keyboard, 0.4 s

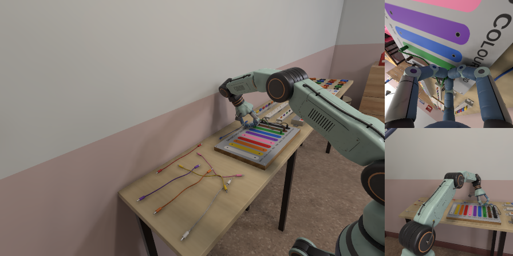R 295 458 953, 55 84 -6, -35 29 89, 4, tips 0 -11 133, 6 3 132, -11 6 133. Base. Camera 495, -4 42 91, 100 9 0

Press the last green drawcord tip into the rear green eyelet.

> d1 f2 w1 j3 x4 index -4 -2 -4
